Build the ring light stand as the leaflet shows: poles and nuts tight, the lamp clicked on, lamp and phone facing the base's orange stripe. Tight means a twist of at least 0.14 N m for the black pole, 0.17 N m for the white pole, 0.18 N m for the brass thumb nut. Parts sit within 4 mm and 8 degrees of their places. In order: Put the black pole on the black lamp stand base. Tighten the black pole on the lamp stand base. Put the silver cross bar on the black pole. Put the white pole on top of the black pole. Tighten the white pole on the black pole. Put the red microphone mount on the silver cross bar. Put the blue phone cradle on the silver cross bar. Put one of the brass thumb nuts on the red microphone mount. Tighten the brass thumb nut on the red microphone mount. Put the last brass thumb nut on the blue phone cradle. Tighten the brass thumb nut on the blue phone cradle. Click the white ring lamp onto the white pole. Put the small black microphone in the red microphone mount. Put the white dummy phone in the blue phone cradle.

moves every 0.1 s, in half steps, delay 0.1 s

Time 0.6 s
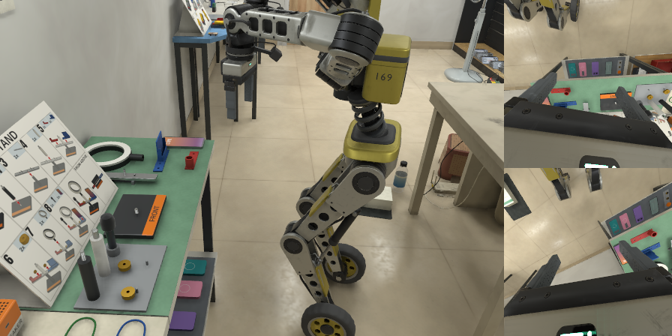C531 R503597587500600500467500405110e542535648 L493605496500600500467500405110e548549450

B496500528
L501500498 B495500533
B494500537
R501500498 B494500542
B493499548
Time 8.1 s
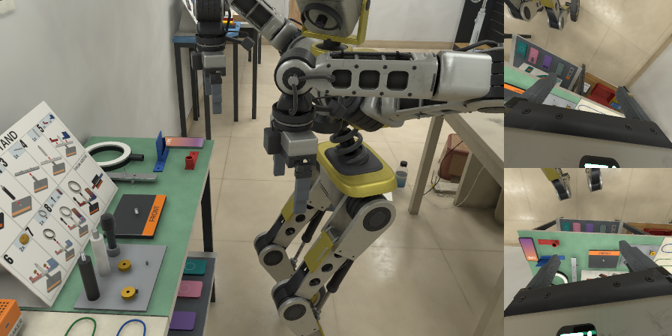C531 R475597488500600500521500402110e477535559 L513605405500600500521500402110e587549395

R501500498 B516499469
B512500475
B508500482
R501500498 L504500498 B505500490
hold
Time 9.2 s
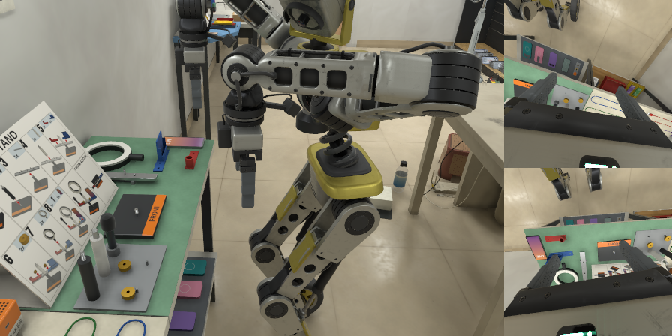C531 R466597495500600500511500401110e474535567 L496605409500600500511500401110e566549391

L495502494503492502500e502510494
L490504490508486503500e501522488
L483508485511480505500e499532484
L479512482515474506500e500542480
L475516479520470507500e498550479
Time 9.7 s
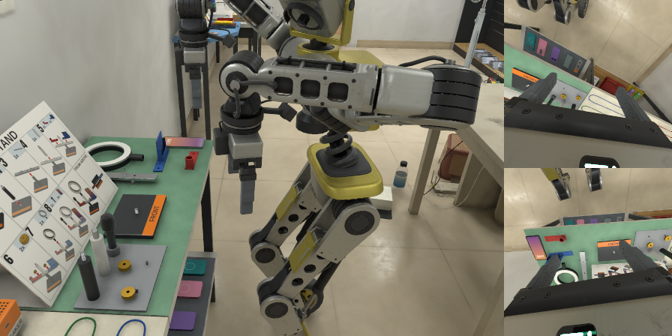C531 R466597495500600500511500401110e474535567 L493606406496600506524507403110e566554389

L469520477521466505500e491558476
L462526477523464502500e479564475
L454532481524462501500e469570475
L448538486525462496500e458570476
L442542492523462492500e445562480
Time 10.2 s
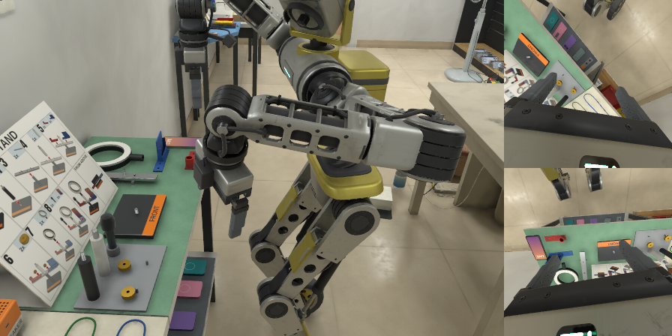C531 R466597495500600500511500401110e474535567 L483613401488596526554528420110e562570382

L436544500521464488500e437554484
L430542508518468486500e426546490
Re501498498 L427538511510470483500e416536496
L425534514504470481500e411522499
L421524516498470479500e405510507
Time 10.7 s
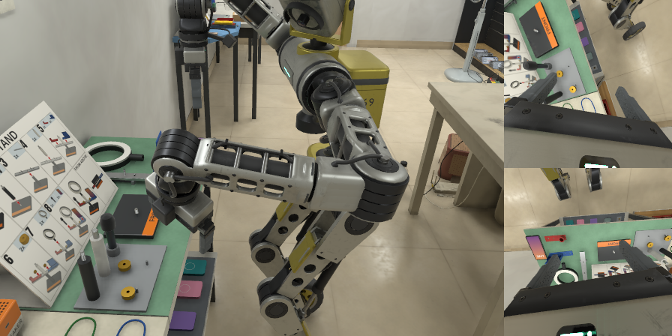C531 R466597495500600500511500401110e475535567 L465624402491592538579530446110e544584379

Re498498499 L424518516493472480500e408494514
Re500502500 L430510511487474483500e417482518
Re500504500 L436498505481474486500e425472522
L443488500477476488500e432468525
L448480494477476491500e440458528
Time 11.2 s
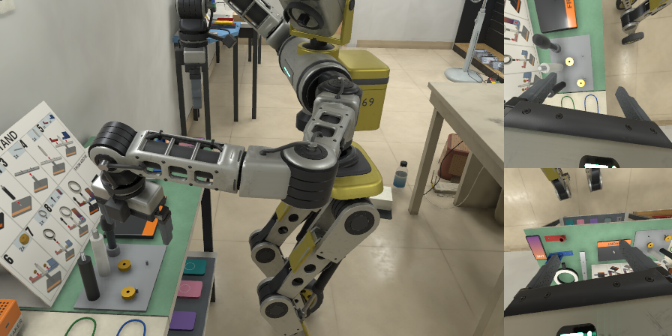C531 R466597495500600500511500401110e475535566 L445627405499597526594510467110e519582383

L454476488478476493500e450456528
L462470484477478498500e462460524
L471470486478482499500e469464522
L477476488483486500500e476470519
L483480490487488501500
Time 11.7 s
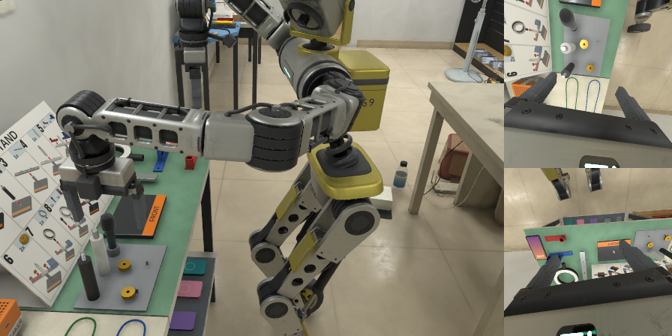C531 R466597495500600500511500401110e475535567 L435620401501600505599500486110e506571390

L490486493492492501500
hold
L498500499
hold
hold
L494508501
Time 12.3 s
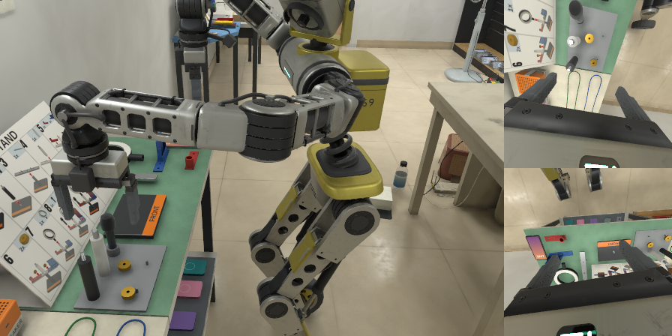C531 R466597495500600500511500401110e475535567 L433617400500600500600500491110e504568392

L486518499500500500460
L474532498500500500460
L464544496500500500460
L459552495500500500480
L458552496
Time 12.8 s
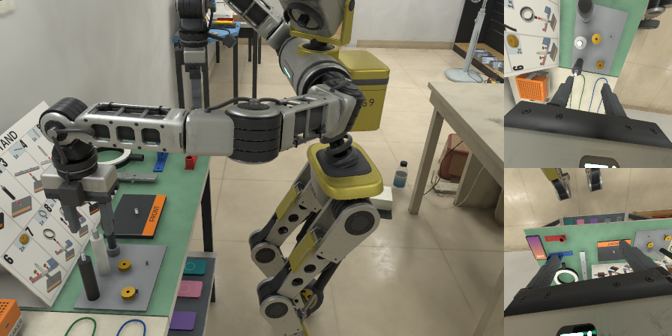C531 R466597495500600500511500401110e475535567 L426625399500600500600500491050e499571395

L470536497
L484520498
L494508498499500502500
L497502500
hold
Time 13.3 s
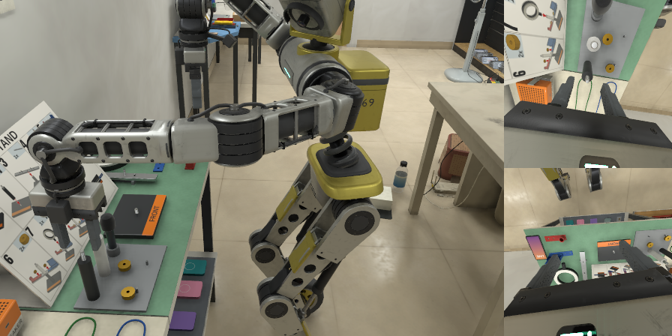C531 R466597495500600500511500401110e475535567 L421633399500600500600500491050e493575400

hold
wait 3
L500512500
L498528499
L500548497e497516500
L498560499e496518502
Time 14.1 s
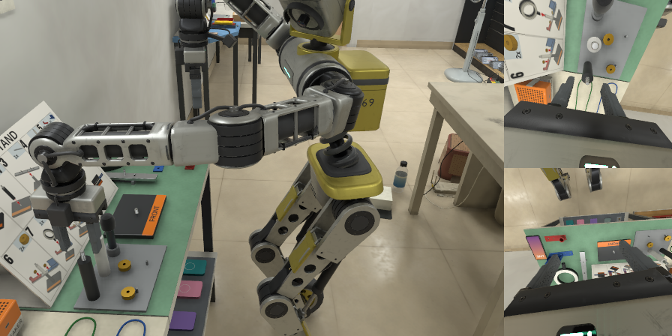C531 R466597495500600500511500401110e475535567 L420635399500600500600500491050e492577400

L500562500
L500556500
L500542500
L500528500
L500514500
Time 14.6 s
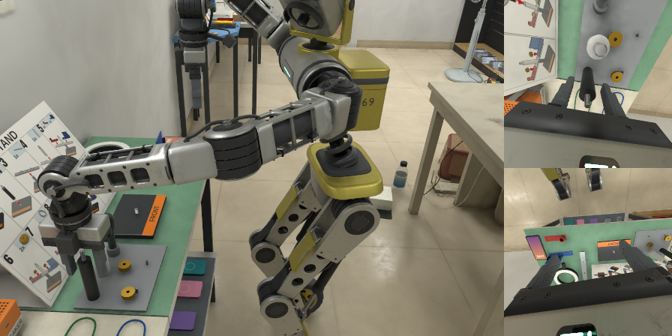C531 R466597495500600500511500401110e474535567 L420650399500600500600500491050e491582401

hold
hold
L500500500500500500460
L500500500500500500460
L500500500500500500460
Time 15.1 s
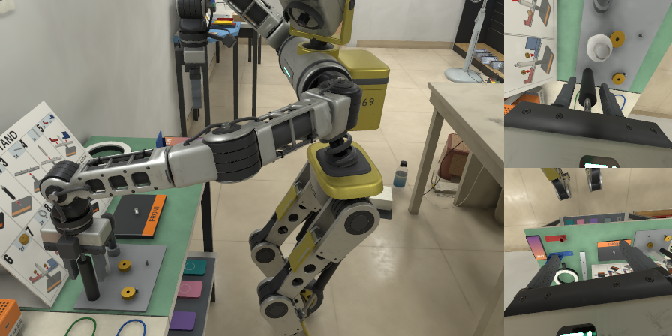C531 R466597495500600500511500401110e474535567 L420652399500600500600500491029e491583401

L500500500500500500490
L500500500500500500490
L500500500500500500490
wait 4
L500488500
L500474500
L504458505
L513446512
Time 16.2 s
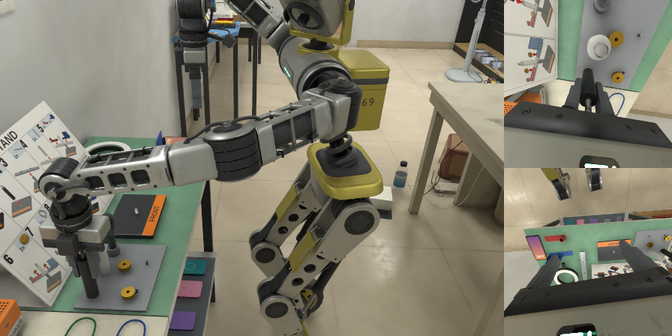C531 R466597495500600500511500401110e474535567 L420650399500600500600500491024e491582401

L531442528
L547444544e540464470
L553448559e540468472
L551454570e531474481
L533462576501498498500e510478497
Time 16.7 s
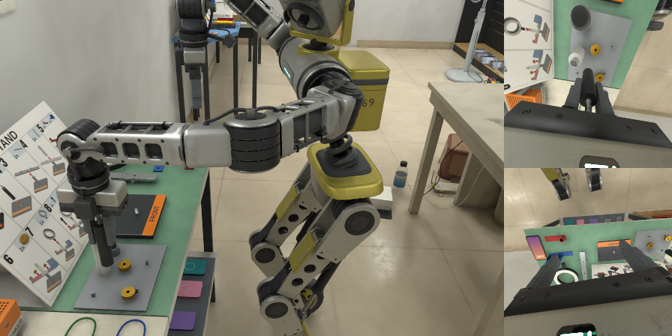C531 R466597495500600500511500401110e475535567 L429635408499600500600501491024e500574394

L514472582501496498500e489482512
L497484592501490498500e468486526
L487494599500484500500e458488536
L481508603500478500500e448494546
L479516599500472500500e448498551
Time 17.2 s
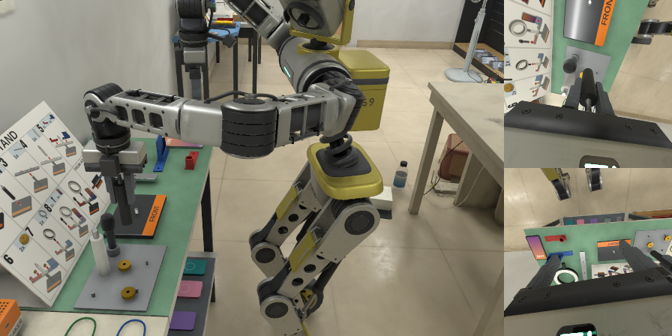C531 R466597495500600500511500401110e475535567 L433628429500600500600500496024e496569398

L480520592500472500500e452502552
L482518581500476500500e459504549
L486514559500482500500e469506539
L490508537502488501500e482502524
L495504516
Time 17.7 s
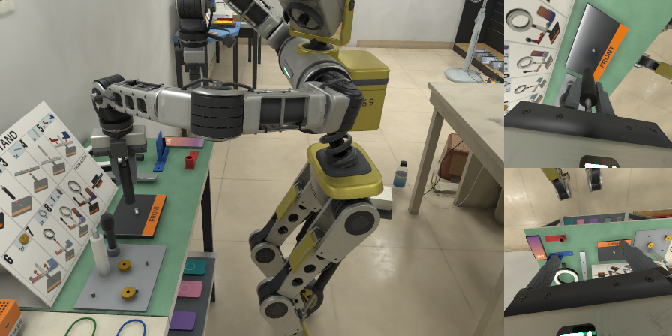C531 R466597495500600500511500401110e475535567 L428633455501600499598500521024e484570411

L499500504
hold
hold
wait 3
L501506506
L502516511
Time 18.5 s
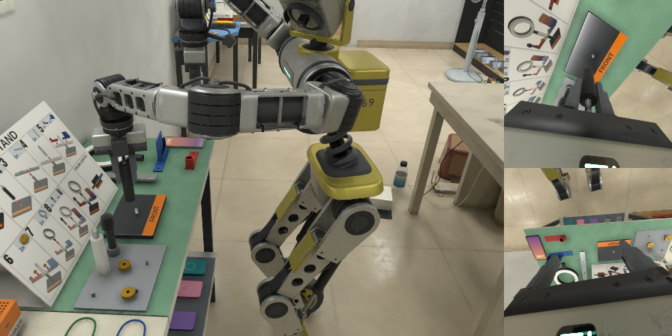C531 R466597495500600500511500401110e475535567 L427634457500600500597500523024e483570413

L501528518500498500500
L499536524
L498540526
L499538524
L500526517
